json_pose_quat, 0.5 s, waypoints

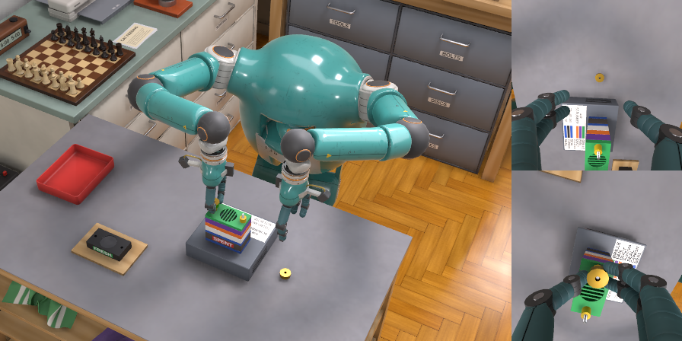R 548 -71 165, 1 0 -100, -99 -15 0, 17, tips 0 -18 146, 12 16 146, -12 16 146. L 566 126 187, 0 1 -100, 99 -14 0, 71, tips 0 45 146, 12 -44 147, -12 -44 146. Base. Camera 1637 357 1366, -70 -21 -68, -32 95 3
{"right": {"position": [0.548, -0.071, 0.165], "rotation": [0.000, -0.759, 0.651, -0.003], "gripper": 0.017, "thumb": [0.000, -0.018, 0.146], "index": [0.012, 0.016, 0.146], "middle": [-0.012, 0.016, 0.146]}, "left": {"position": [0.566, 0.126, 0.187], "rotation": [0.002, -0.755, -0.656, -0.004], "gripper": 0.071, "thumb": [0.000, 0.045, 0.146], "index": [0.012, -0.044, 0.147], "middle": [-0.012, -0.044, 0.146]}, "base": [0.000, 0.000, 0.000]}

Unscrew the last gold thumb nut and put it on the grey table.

{"right": {"position": [0.546, -0.071, 0.165], "rotation": [-0.001, -0.940, 0.342, 0.000], "gripper": 0.024, "thumb": [0.000, -0.022, 0.146], "index": [0.012, 0.021, 0.146], "middle": [-0.012, 0.020, 0.147]}, "left": {"position": [0.566, 0.126, 0.188], "gripper": 0.072, "middle": [-0.012, -0.044, 0.147]}}
